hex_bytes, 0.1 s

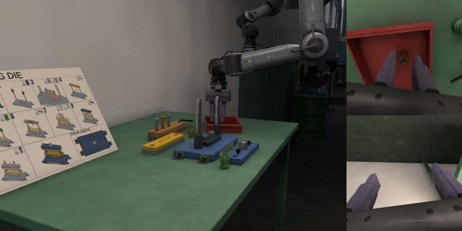R 415 93 1868, 0 100 0, -27 0 -96, 94. L 182 261 1354, 0 100 0, -94 0 33, 31. Base. Camera 1160, 0 18 98, 100 0 0

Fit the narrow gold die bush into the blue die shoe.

80080080080080080000088383C767800800800AC5800800800
